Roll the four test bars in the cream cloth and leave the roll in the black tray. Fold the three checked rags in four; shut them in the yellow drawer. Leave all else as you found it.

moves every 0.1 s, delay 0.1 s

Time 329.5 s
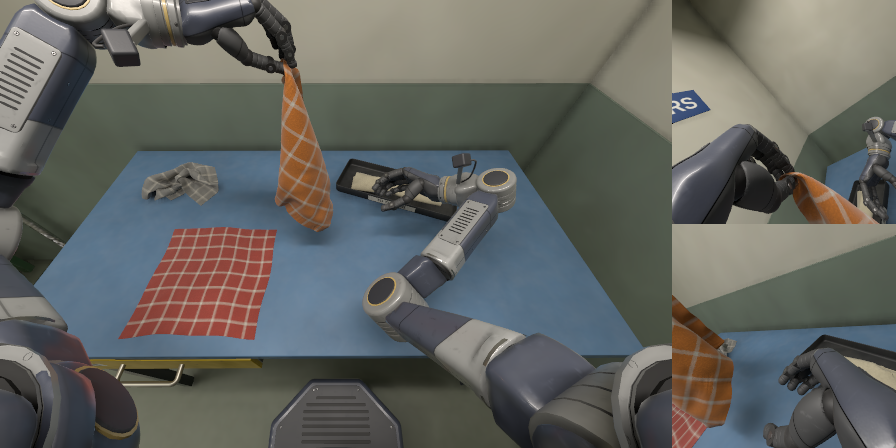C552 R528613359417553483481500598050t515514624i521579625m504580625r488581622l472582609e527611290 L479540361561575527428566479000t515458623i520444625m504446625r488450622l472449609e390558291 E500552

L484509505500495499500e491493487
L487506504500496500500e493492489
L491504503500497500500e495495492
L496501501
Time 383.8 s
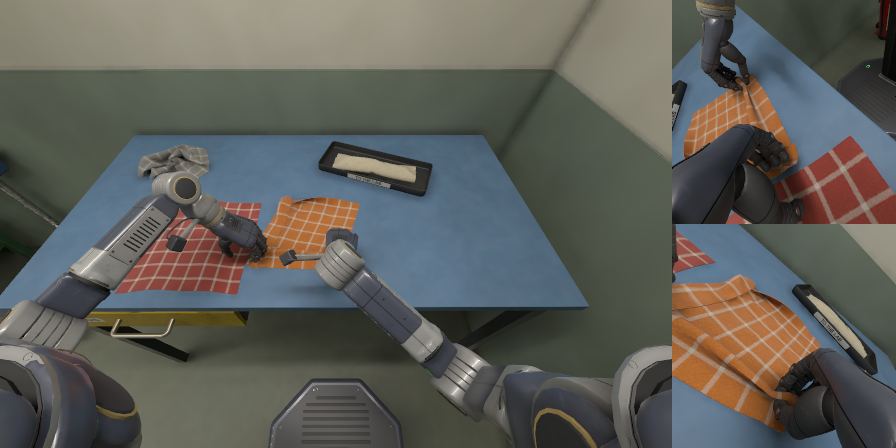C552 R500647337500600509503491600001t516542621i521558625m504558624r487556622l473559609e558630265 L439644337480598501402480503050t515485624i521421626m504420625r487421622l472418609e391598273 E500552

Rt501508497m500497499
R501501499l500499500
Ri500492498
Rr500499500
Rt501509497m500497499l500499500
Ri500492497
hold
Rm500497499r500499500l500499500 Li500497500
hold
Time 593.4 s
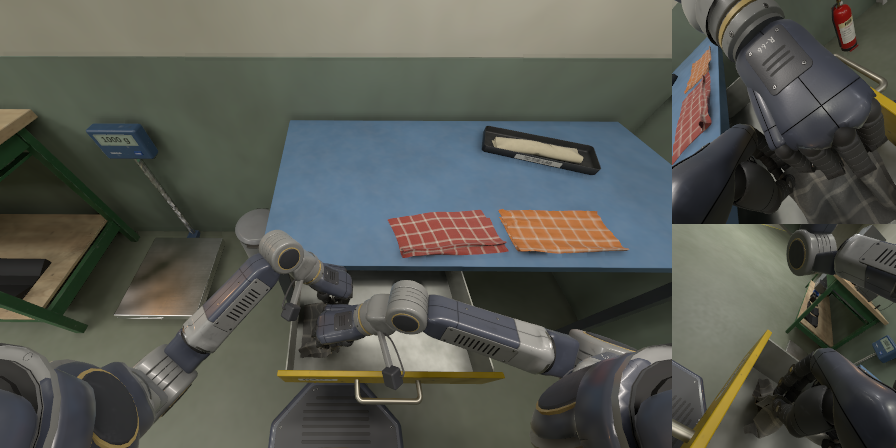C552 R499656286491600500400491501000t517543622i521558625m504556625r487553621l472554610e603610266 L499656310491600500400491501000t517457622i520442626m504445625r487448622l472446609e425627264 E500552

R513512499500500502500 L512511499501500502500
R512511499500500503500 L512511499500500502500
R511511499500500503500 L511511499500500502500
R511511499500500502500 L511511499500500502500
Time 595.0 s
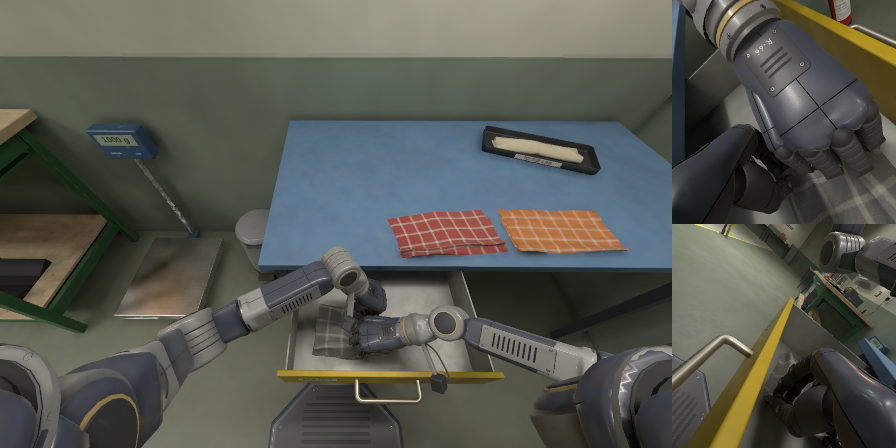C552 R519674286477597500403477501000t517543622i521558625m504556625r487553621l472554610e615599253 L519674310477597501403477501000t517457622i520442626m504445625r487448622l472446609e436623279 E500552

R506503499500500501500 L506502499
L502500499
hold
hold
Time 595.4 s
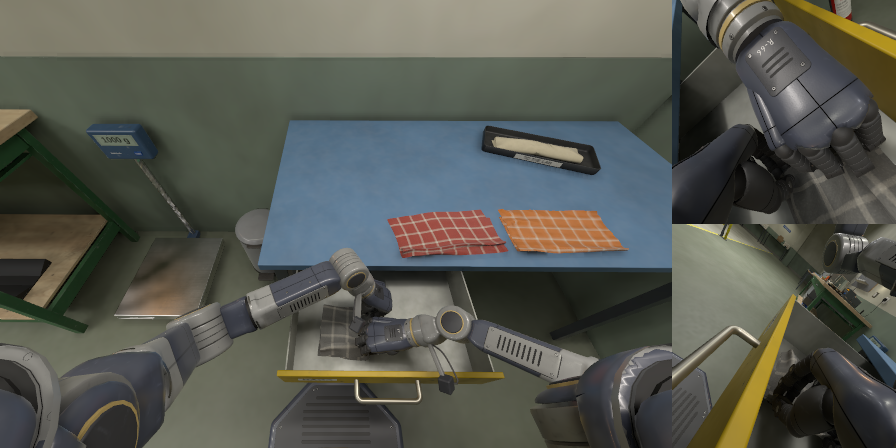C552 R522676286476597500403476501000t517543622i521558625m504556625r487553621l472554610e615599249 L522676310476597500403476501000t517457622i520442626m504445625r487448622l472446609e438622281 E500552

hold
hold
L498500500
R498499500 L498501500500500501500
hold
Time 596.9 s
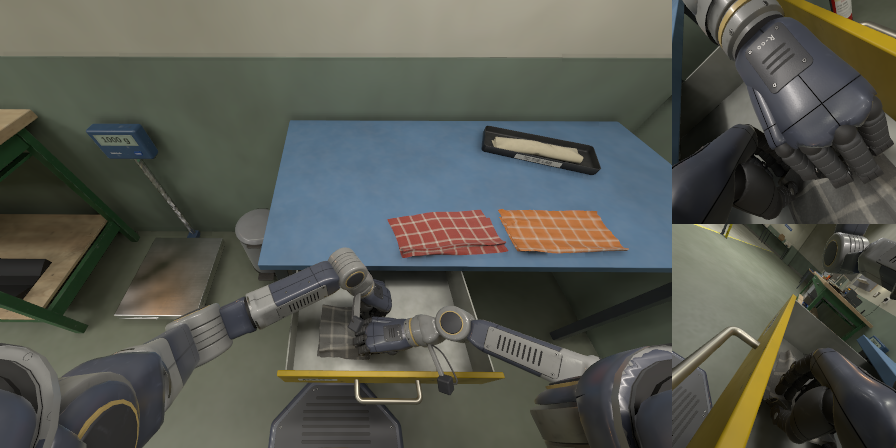C552 R521676286477597500403477501020t515531624i521566625m504566625r487566622l472568610e616599250 L522676310477597500403477501021t515469624i521434625m504433625r487434622l471432610e438623281 E500552

Lt500503500r500498500
hold
hold
R500495499500500499500m500501500r500501500l500501500 L499496499500500499500t500501500i500499500m500499500r500499500l500499500
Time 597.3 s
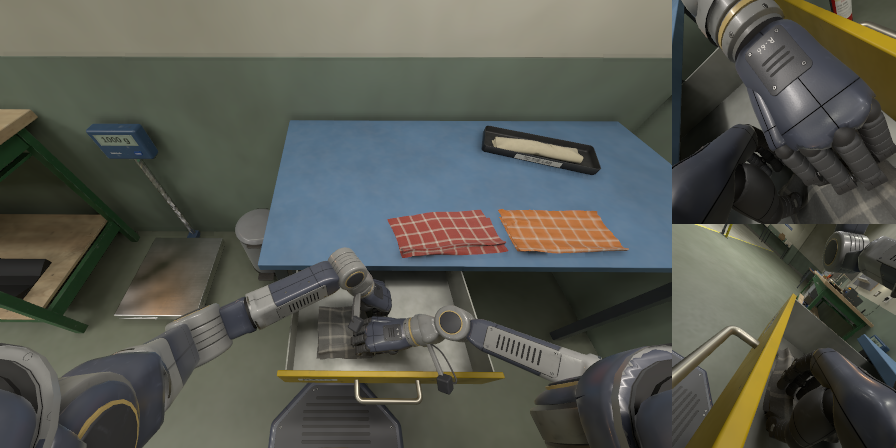C552 R521676286477597500403477501035t515522625i521572626m504571625r487572622l472574610e616599250 L522676310477597500403477501034t515478625i521429626m504429625r487428622l472427609e438623281 E500552

R500491499500500498500t500499500i500502500m500502500r500502500l500502500e505490511 L500492499500500498500t500502500i500498500m500498500r500498500l500498500
R499488499500500497500e506488513 L500488499500500497500
R499487499500500497500t500498500m500502500r500502500l500502500e505488511 L499486500500500497500t500502500i500498500m500498500r500498500l500497500
R499485499500500498500t500498500e504488510 L498485499500500498500l500498500
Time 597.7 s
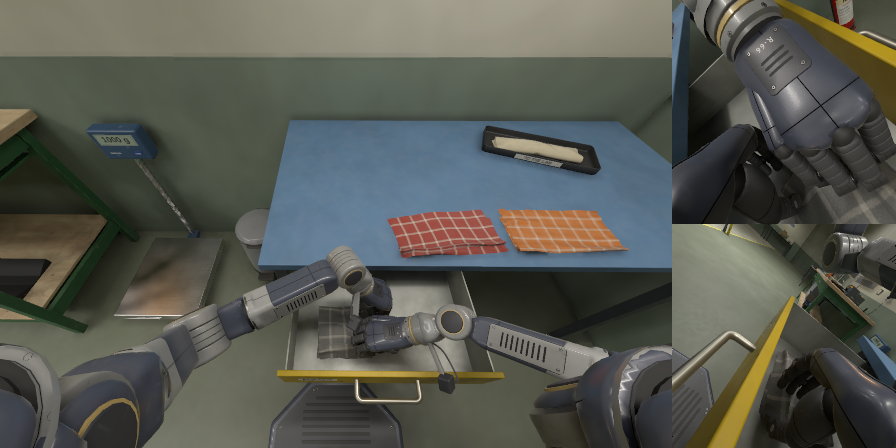C552 R522673286480598500402480501037t515521625i521573626m504573625r487574622l472575610e617595253 L522673310480598500402480501037t515479625i521427626m504427625r487427622l472425609e437623281 E500552

R499483499500500498500t500498500i500501500m500501500l500502500 L499483499500500498500t500502500i500499500r500499500
R498480499500499496500m500501500 L499479499500499496500i500499500m500499500
R498476500500499495500t500499500i500501500m500501500r500501500 L498476500500499495500i500499500m500499500r500499500l500499500
R498472500500500494500t500499500 L497473500500500494500e493497502
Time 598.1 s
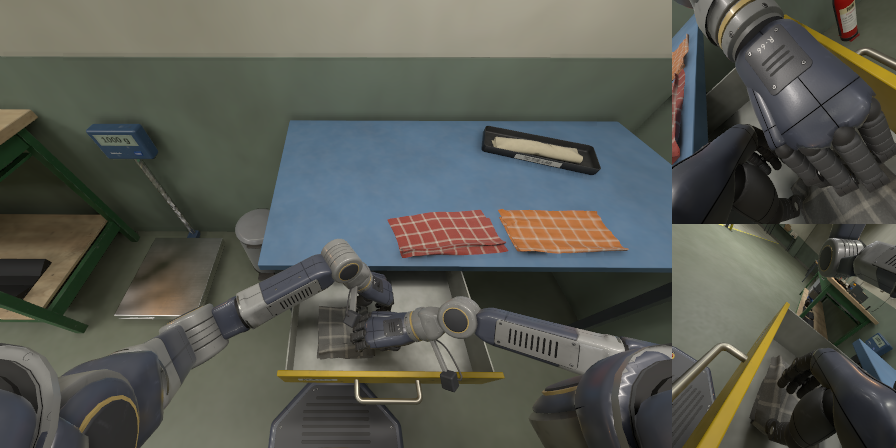C552 R522665286484599500401484501040t515519625i521574626m504574625r487575622l472577610e619589258 L522665310484599500401484500040t515481624i521426626m504426625r487425622l472423609e436623280 E500552

R498469499500500494500t500499500i500501500m500501500r500501500l500501499 L497469500500500494500t500501500i500499500m500499500r500499500l500499500
R497468500500500494500 L497467499500499495500
R497468500500500495500t500499500i500501500m500501500r500501500l500501500 L497467500500499495500t500501500i500499500m500499500r500499500l500499500
R497470500500499495500 L497470501500500494500
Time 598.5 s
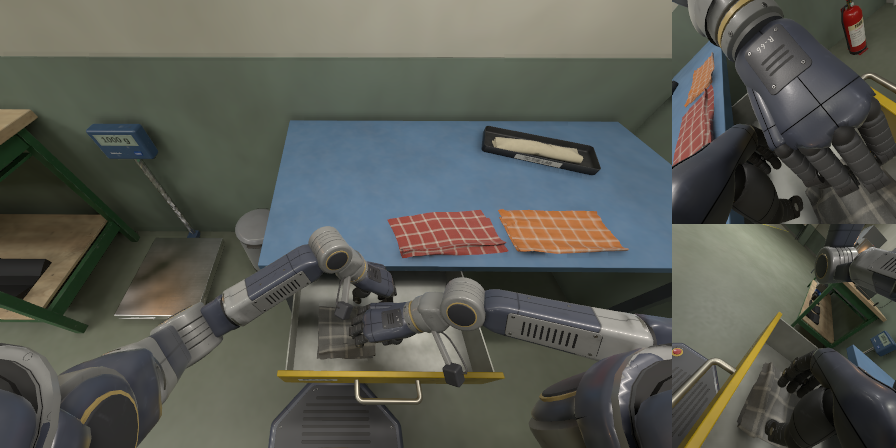C552 R521652286493600500400493500042t515518625i521575626m504576625r487576622l472578609e621582264 L521652310493600500400493500042t515482624i521425626m504424625r487424622l472422609e433622281 E500552

R497473501500499495500 L496474501500500495500
R496477505500499496500 L496477505500499497500
R495479511 L495478511
R494480518500498500500 L493480518500499500500
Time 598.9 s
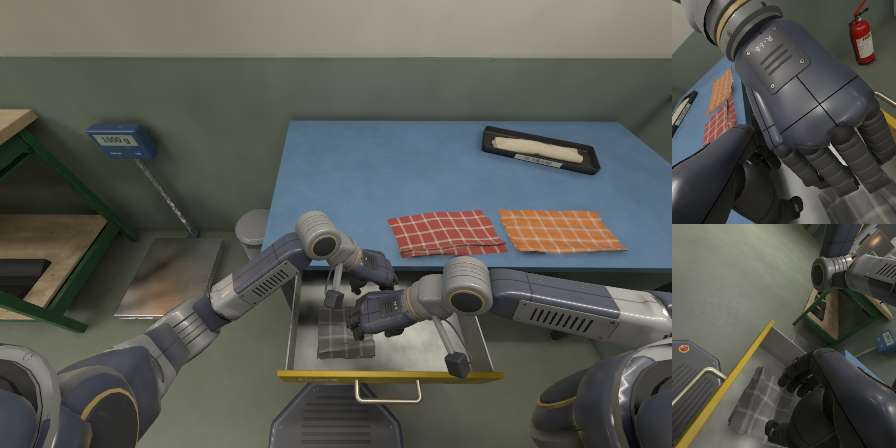C552 R521640288500600500400500499043t515518625i521576626m504576625r487577622l472579609e620577271 L520640312500600500400500499043t515482624i521424626m504424625r487424622l472422609e432620283 E500552

R494481524 L492481524500498500500
R492483529500498500500 L491483529500498500500
R491485532 L490485532500498500500
R491489533500499500500e488496522 L490489533500498500500
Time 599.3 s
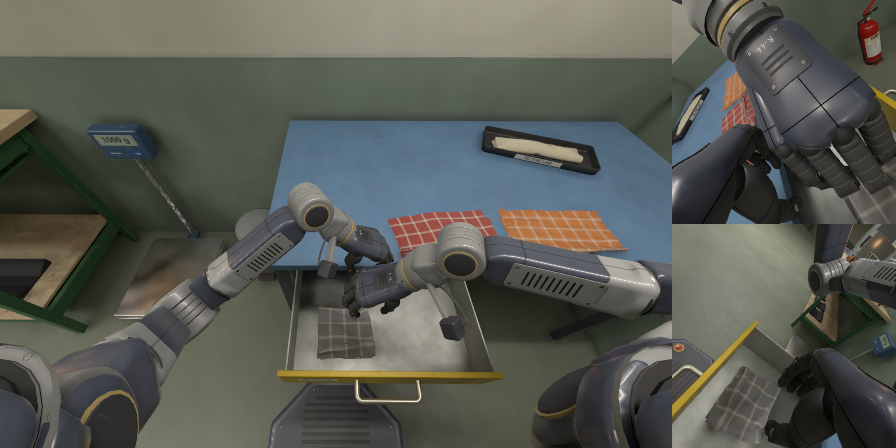C552 R518632298500600500400500496043t515518625i521576626m504576625r487577622l472579609e617574279 L517632322500600500400500497043t515482624i521424626m504424625r487424622l472422609e431615290 E500552

R492493531500498500500e488498520 L490493532500498500500
R493496529e487500518 L491496529
R493499528501499500500e487502516 L492498528500499500500
R494500528501499500500e487503515 L492500528
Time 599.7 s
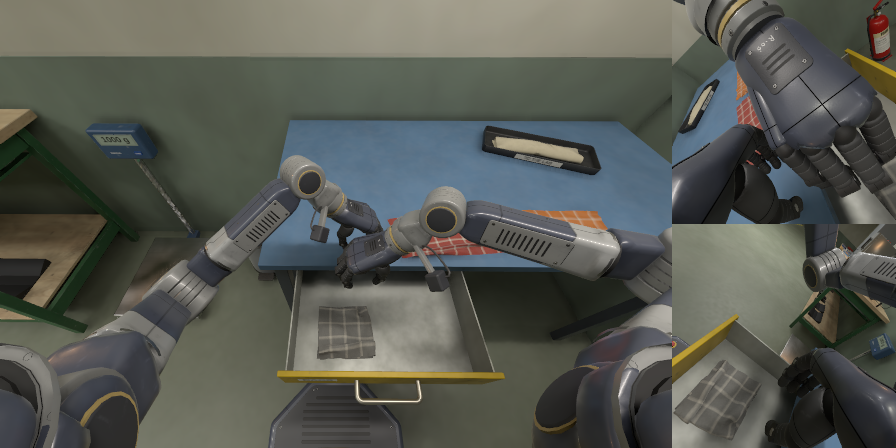C552 R515628312500600499400500494043t515518625i521576626m504576625r487577622l472579609e612573288 L513628336500600500400500494043t515482624i521424626m504424625r487424622l472422609e431609296 E500552

R494500528e486503515 L492500528501499500500
R493501529500499500500e486503515 L492501529501498500500
R493501529500498500500e483504516 L493501529
R493502529e483504515 L493502529500499500500
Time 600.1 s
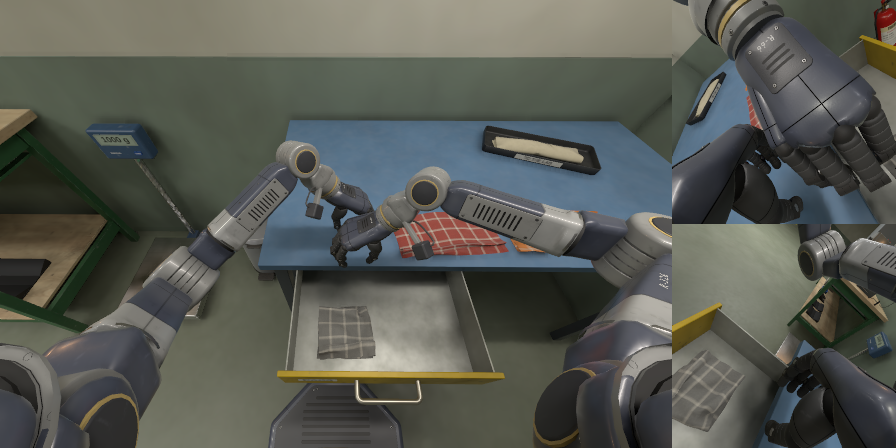C552 R512629325500600500400500492043t515518625i521576626m504576625r487577622l472579609e605574295 L510629349500600500400500492043t515482624i521424626m504424625r487424622l472422609e432604300 E500552

R494503529501499500500e482503515 L493502529
R494504530e481502515 L492503530501498500500
R494504528500499500500e481502514 L493504528
R496502517 L496502517
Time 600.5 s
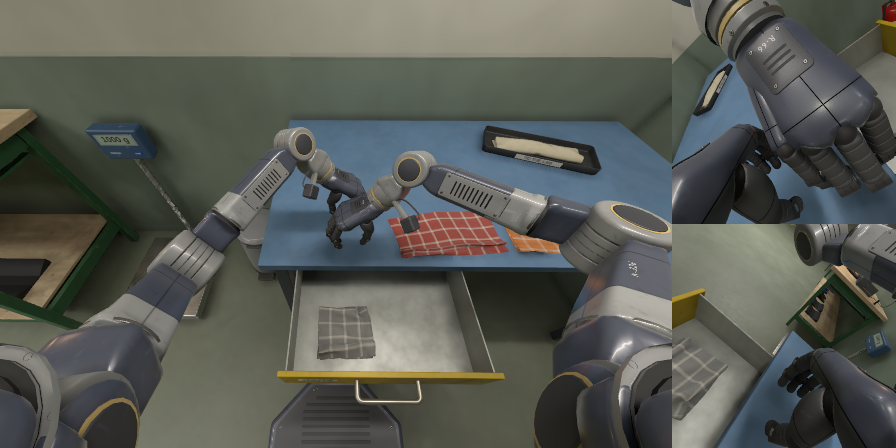C552 R509630339500600500400500490043t515518625i521576626m504576625r487577622l472579609e598575301 L507630363500600500400500490043t515482624i521424626m504424625r487424622l472422609e435598305 E500552

hold
L499499498
hold
hold
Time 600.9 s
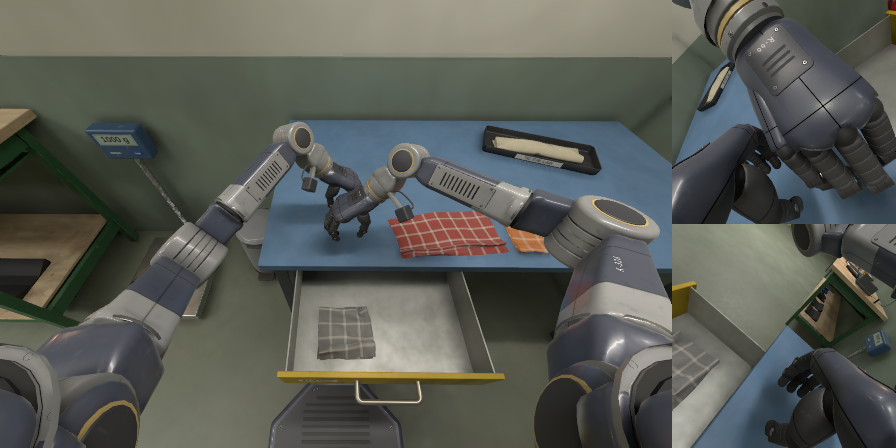C552 R508631343500600499401500490043t515518625i521576626m504576625r487577622l472579609e595575303 L506631367500600500401500490043t515482624i521424626m504424625r487424622l472422609e437596306 E500552

hold
R500500500
hold
R500500499
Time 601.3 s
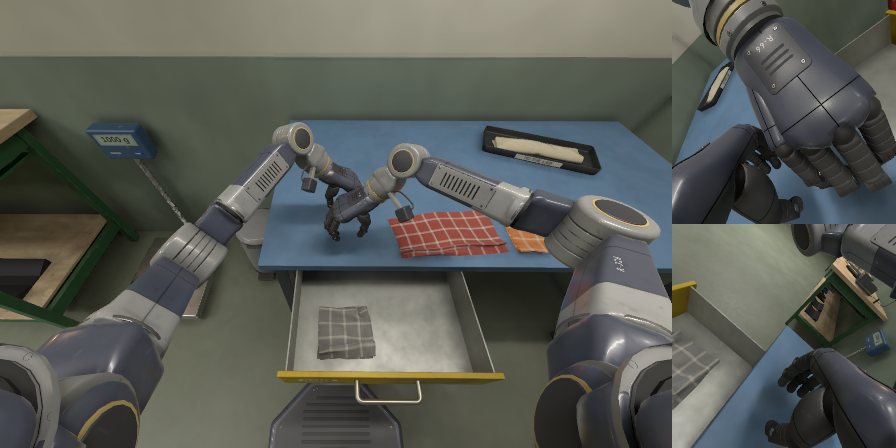C552 R508631344500600500401500490043t515518625i521576626m504576625r487577622l472579609e595575303 L506631367500600500401500490043t515482624i521424626m504424625r487424622l472422609e437596307 E500552

hold
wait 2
B500494500
B500484500
B500473500
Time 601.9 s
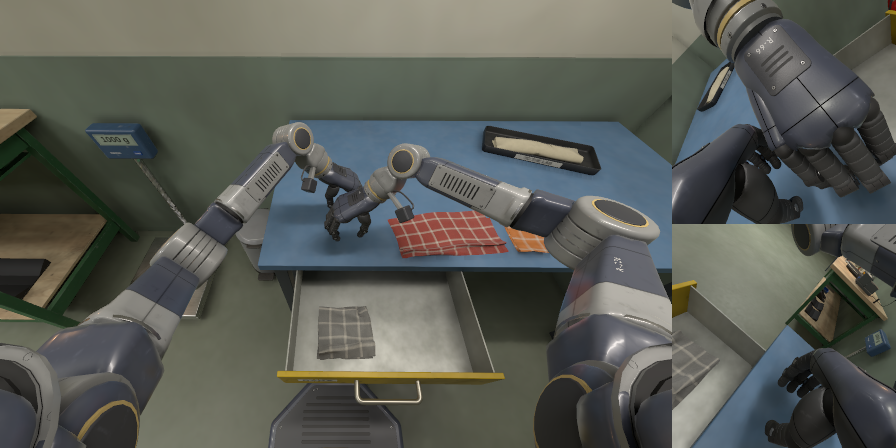C552 R509631344501600500401501490043t515518625i521576626m504576625r487577622l472579609e596575303 L506631367500600500401500490043t515482624i521424626m504424625r487424622l472422609e437596307 E500552

B499462500
B499453500
B499447500
B500443500
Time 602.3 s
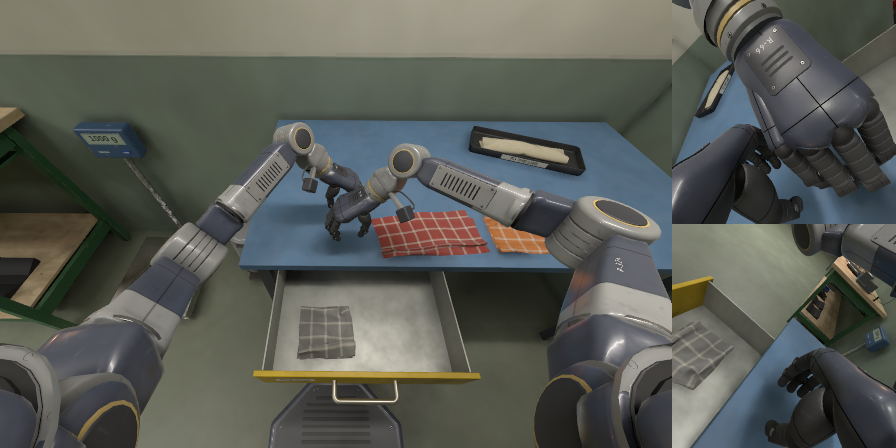C552 R509631344501600500401501490043t515518625i521576626m504576625r487577622l472579609e596575303 L506631367500600500401500490043t515482624i521424626m504424625r487424622l472422609e438596307 E500552

B500440500
B499439500
B499441499
B499444499
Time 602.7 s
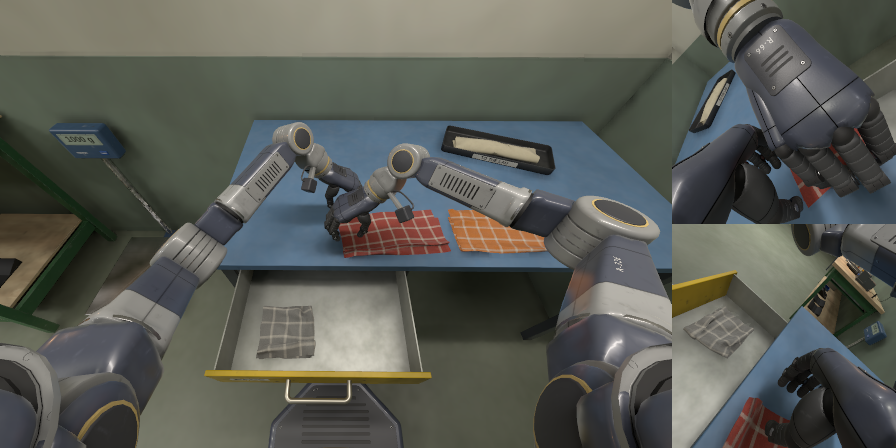C552 R508631344500600499401500490043t515518625i521576626m504576625r487577622l472579609e595575303 L506631367500600500401500490043t515482624i521424626m504424625r487424622l472422609e437596306 E500552

B500450500
B500457500
B500467500
B499477500
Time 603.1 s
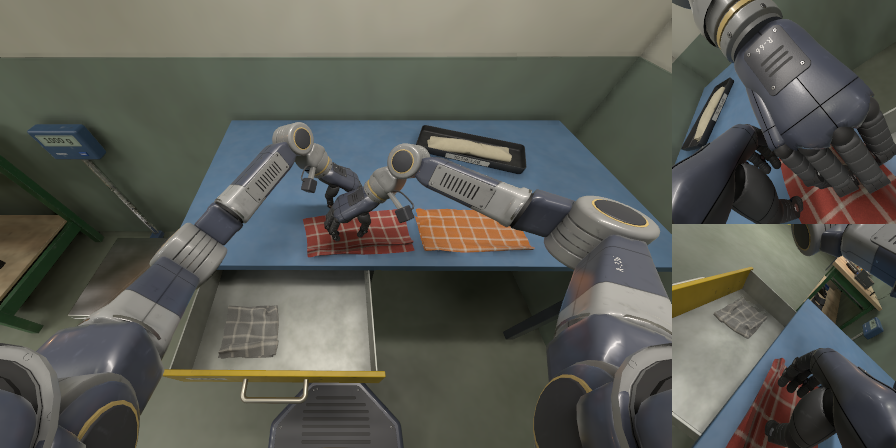C552 R508631344500600500401500490043t515518625i521576626m504576625r487577622l472579609e593575303 L505631368499600500401499490043t515482624i521424626m504424625r487424622l472422609e435596307 E500552

R497499498501500500500 B500488500
R497499498
hold
hold
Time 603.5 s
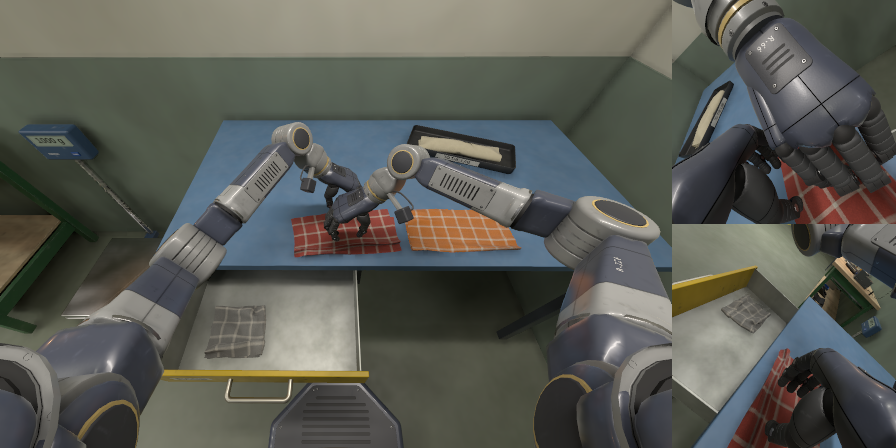C552 R508631344500600500401500490043t515518625i521576626m504576625r487577622l472579609e594575303 L505631368499600500401500490043t515482624i521424626m504424625r487424622l472422609e435597307 E500552

hold
hold
hold
hold
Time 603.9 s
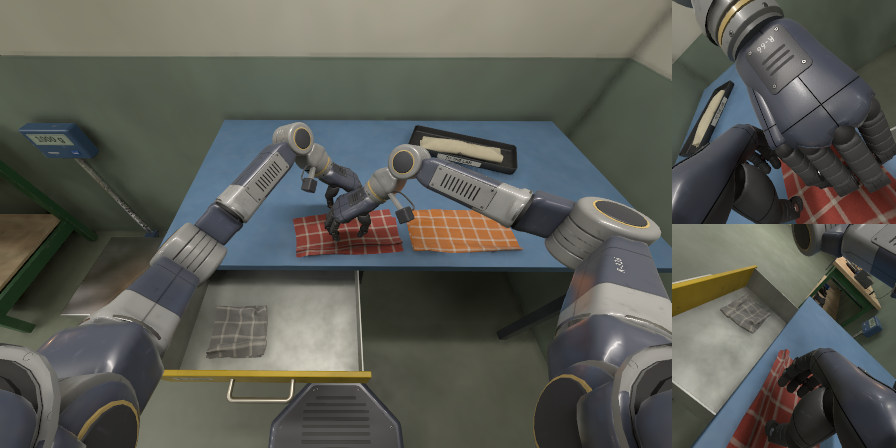C552 R508631344500600500401500490043t515518625i521576626m504576625r487577622l472579609e595576303 L506631367500600500401500490043t515482624i521424626m504424625r487424622l472422609e437596307 E500552

hold
hold
R499506500 L499506499
R499513500 L499513500500500499500
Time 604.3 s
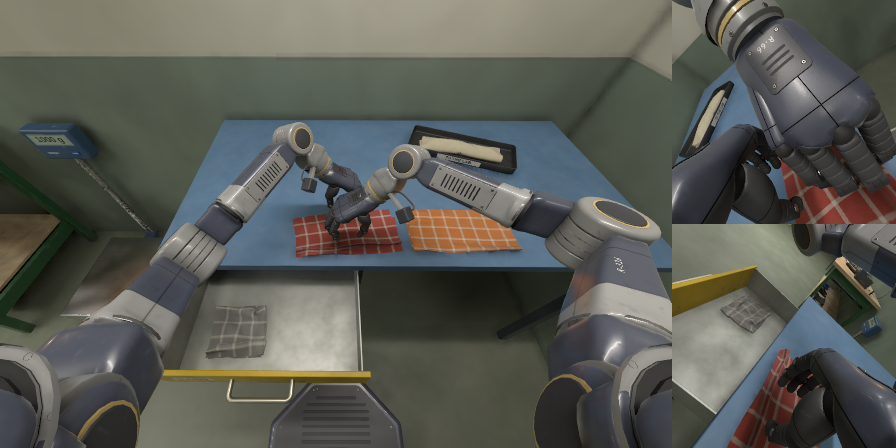C552 R508631344500600500401500490043t515518625i521576626m504576625r487577622l472579609e595576303 L506631367500600500401500490043t515482624i521424626m504424625r487424622l472422609e437596307 E500552

R499516500500500501500 L499517500
R499516500 L499516500500500499500
R499516500 L499516501
R499514500500500501500 L500514500500500499500
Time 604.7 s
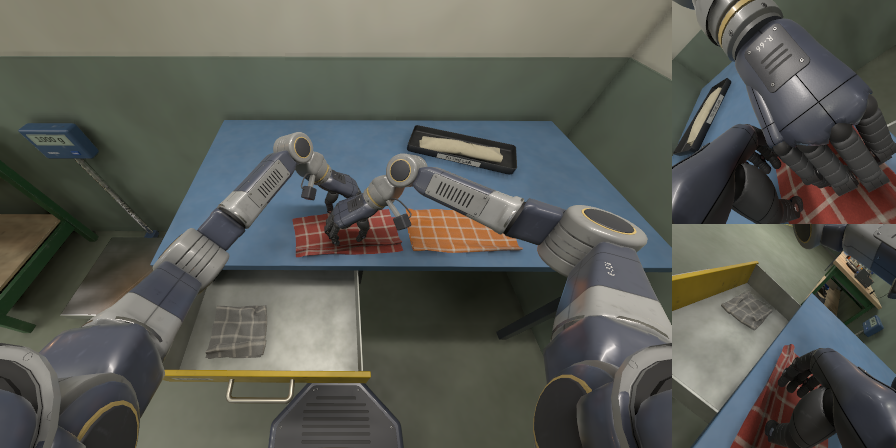C552 R508638344499600500401499490043t515518625i521576626m504576625r487577622l472579609e594580302 L505638368501600500401501490043t515482624i521424626m504424625r487424622l472422609e437599305 E500552

R499508500 L500508499
R500502499500500500500 L500502499
hold
L499499499
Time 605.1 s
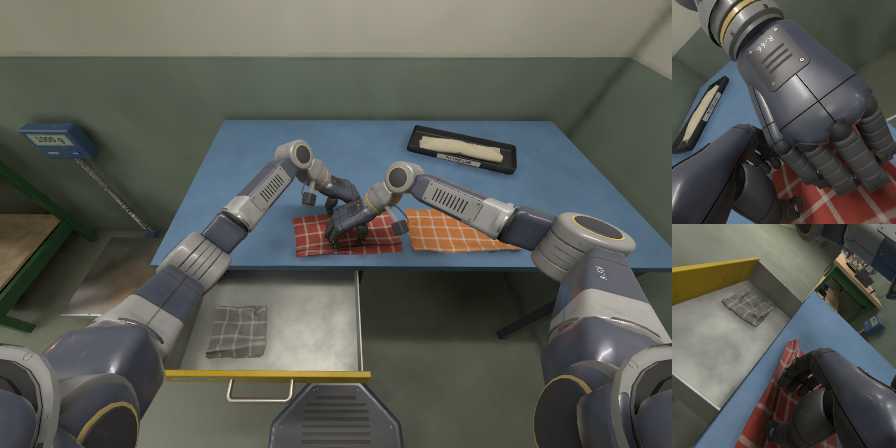C552 R508642345498600500401498490043t515518625i521576626m504576625r487577622l472579609e593583302 L505642368502600500401502490043t515482624i521424626m504424625r487424622l472422609e438600304 E500552

hold
hold
L500499499
L500498499
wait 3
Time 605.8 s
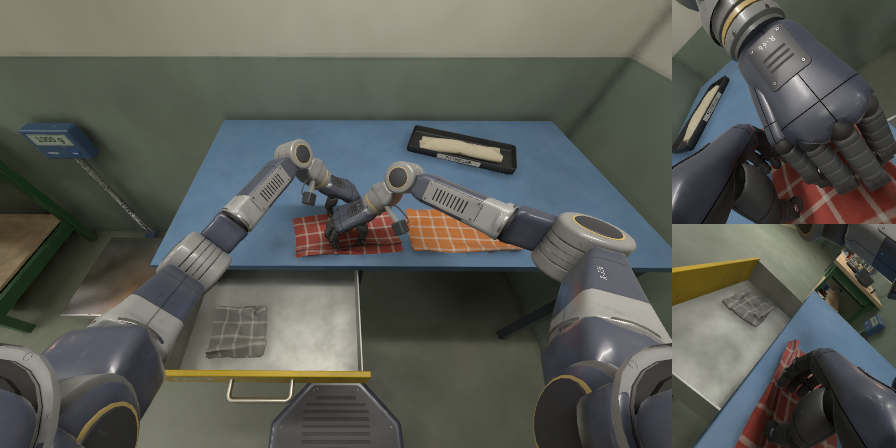C552 R508642345498600500401498490043t515518625i521576626m504576625r487577622l472579609e593583302 L505642369502600500401502490043t515482624i521424626m504424625r487424622l472422609e438600304 E500552

R500501499 L500502499
R500504499e498499502 L500505499
R500506499 L500506498
R499506499 L499505498
R499506498 L499505499
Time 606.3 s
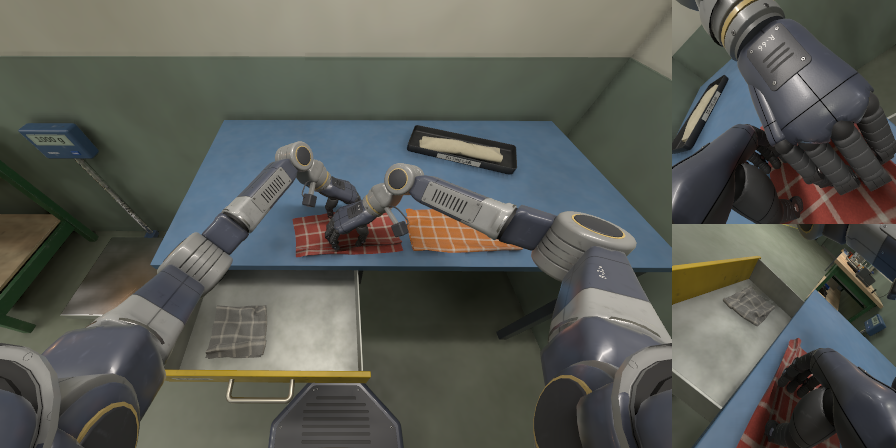C552 R508643345498600500401498490043t515518625i521576626m504576625r487577622l472579609e593582302 L505643369502600500401502490043t515482624i521424626m504424625r487424622l472422609e438601304 E500552

R500505499 L499506499
R500505499 L500506498
R500505499 L500505499
R500503499 L500503499
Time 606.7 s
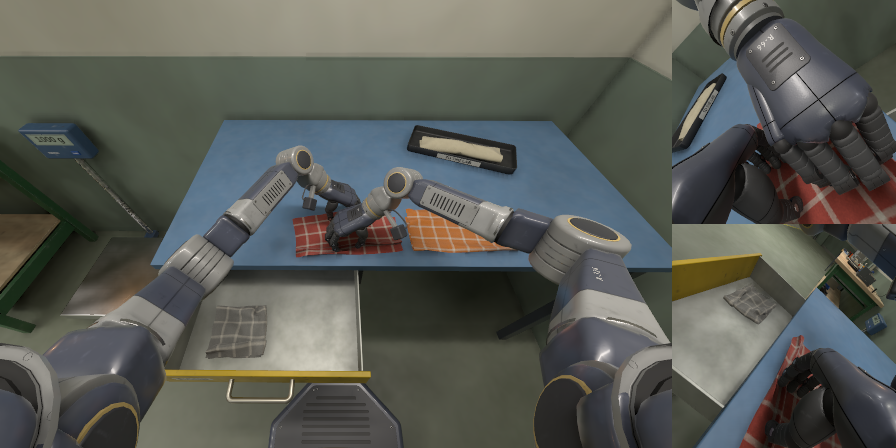C552 R508646345498600500401498490043t515518625i521576626m504576625r487577622l472579609e593584301 L505646368502600500401502490043t515482624i521424626m504424625r487424622l472422609e439601304 E500552

hold
Rt501499500i500501499 Lt501500500
hold
hold
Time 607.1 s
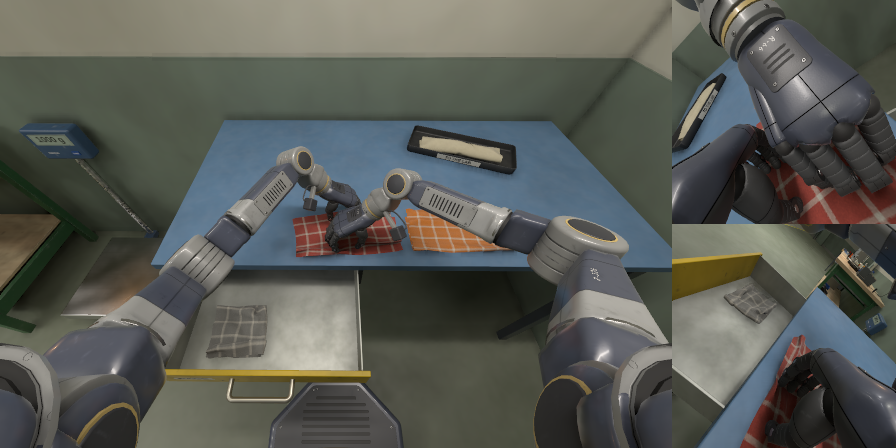C552 R508646345498600500401498490043t515518624i521576625m504576625r487577622l472579609e592584302 L506646369502600500401502490044t515483624i521424626m504424625r487424622l472422609e439601304 E500552

hold
R500502499t500502500i500498500m500498500r500498500l500498500 Li500501500r500503500l500503500
Rt501507499i500497500r500495500l500495500 Lt501492499i500504499m500502499r500506500l500506500
Rt501515497i500493499m500496499 L499503499500499499500t501484498i500508499m500504499
Rt502521496i500491499m500495499r500496500l500496500 Lt502479496i500511498m500506499l500504500
R500501499500500501500t501517496i500491499m500494499r500497500l500497500 L499502499500500499500t502483496i500509498m500506499r500503500l500503500
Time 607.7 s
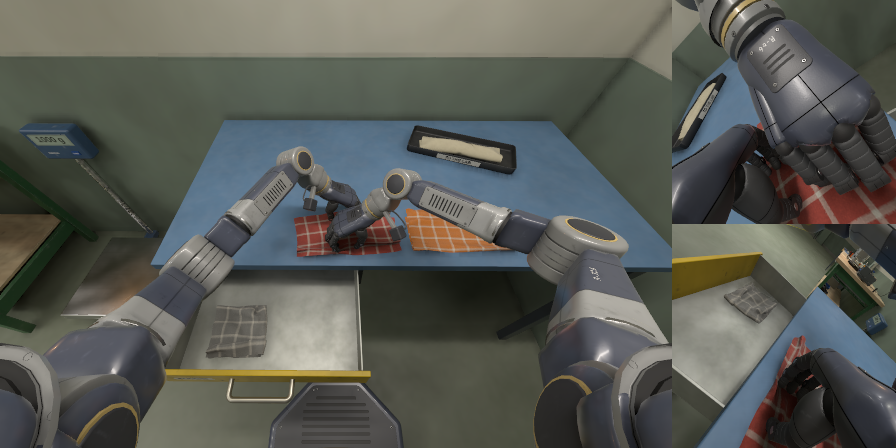C552 R508647345499600500401499490035t515524623i521573625m504574625r487573622l472574609e592584302 L505646369502600500401502489035t515477624i521428625m504426625r487429622l472427609e439602304 E500552

Rt501511497i500493499m500494499r500496500l500496500 Lt501488497i500508499m500506500r500505500l500505500
R501500498500500501500t501507498i500494499m500494499r500495500l500495500 Li500506499m500505500r500506500l500505500
R500500498t501505499i500494499r500495500l500495500 Lt500496499i500506499m500504500r500505500l501505500
Rm500497500r500496500l500496500 L499501498500500499500t500496499i500506499m500504500r500505500l501505500
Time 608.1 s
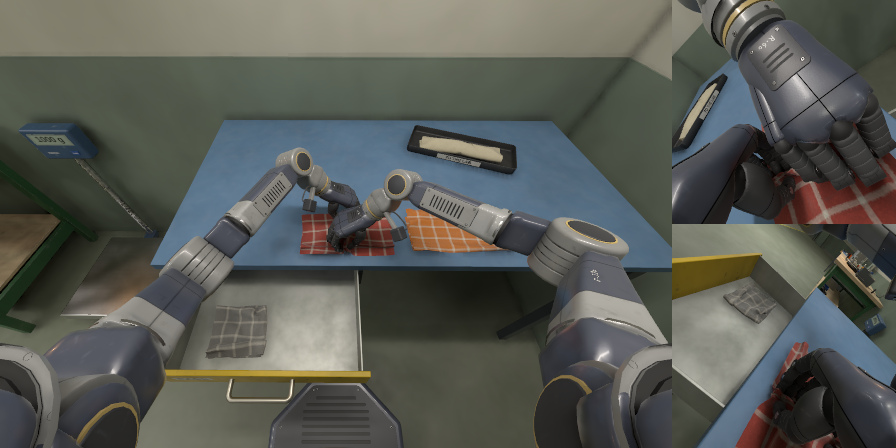C552 R508647345497600500401497490010t516540620i521564623m504567624r487568622l472570609e593585301 L506647369503600500401503490008t516459620i521438623m504434624r487434622l472432609e439602303 E500552

Rt500504499i500496499m500497500r500496500l500496500 Lm500503500
R500500499500500501500t500504499i500496499m500497500 Lt500496499i500504499m500503500r500503500l500503500
Rt500505499i500496499m500497500r500498500l500498500 Lt500495499i499505499m500503500r500503500l500503500
Ri500496499m500497500r500498500l500498500 L499500499500500499500
